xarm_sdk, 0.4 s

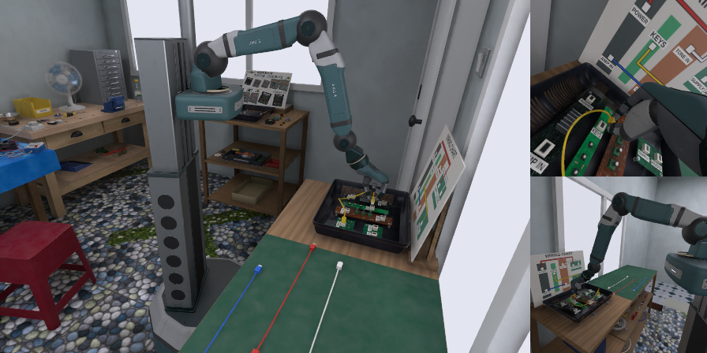R 641 -117 851, 6 7 -100, 94 -33 3, 1, tips 15 34 124, 17 57 125, 7 44 64. Base. Camera 308 -1079 1358, -5 91 -42, 100 6 2
arm.set_servo_cartesian([641.0, -117.0, 851.0, 178.0, -4.8, 70.8])
arm.set_gripper_position(9)
arm.move_thumb(15.1, 34.4, 124.1)
arm.move_index(17.1, 56.7, 125.4)
arm.move_middle(6.6, 44.2, 63.5)
base.move(0.0, 0.0, 0.0)

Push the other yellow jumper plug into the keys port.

arm.set_servo_cartesian([641.7, -116.2, 842.9, 177.7, -4.9, 70.9])
arm.set_gripper_position(4)
arm.move_thumb(17.2, 49.3, 119.2)
arm.move_index(18.9, 42.1, 119.5)
arm.move_middle(6.6, 45.2, 62.5)
